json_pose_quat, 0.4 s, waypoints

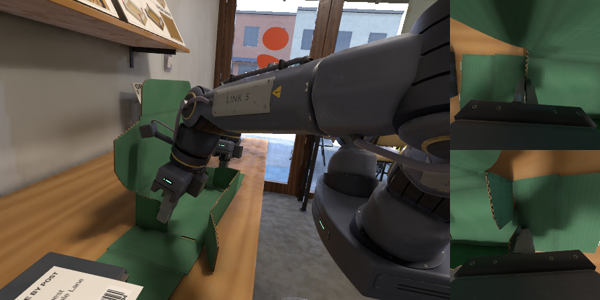R 459 3 843, 5 21 -98, -11 -97 -22, 0. L 523 245 864, 34 -4 -94, -12 -99 0, 2. Base. Camera 355 634 1125, 15 -95 -28, -98 -18 9
{"right": {"position": [0.459, 0.003, 0.843], "rotation": [0.109, -0.992, 0.056, -0.020], "gripper": 0.000}, "left": {"position": [0.523, 0.245, 0.864], "rotation": [0.009, 0.983, -0.060, 0.172], "gripper": 0.002}, "base": [0.000, 0.000, 0.000]}

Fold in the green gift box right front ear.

{"right": {"position": [0.454, 0.060, 0.843], "rotation": [0.066, -0.993, 0.056, 0.078], "gripper": 0.001}, "left": {"position": [0.523, 0.245, 0.856], "rotation": [0.009, 0.984, -0.065, 0.167], "gripper": 0.000}}
